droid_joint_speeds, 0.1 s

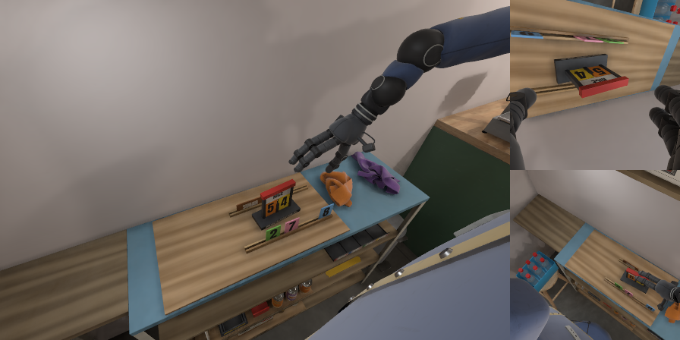R joints 105 66 -117 140 -45 -4 66, 532 -174 248, 14 51 -85, -8 86 50, 144, tips 0 -84 177, 15 83 178, -15 82 178. Torso joints 849. Camera 133 195 701, 68 -29 -68, -40 -91 -1

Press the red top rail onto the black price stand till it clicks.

done
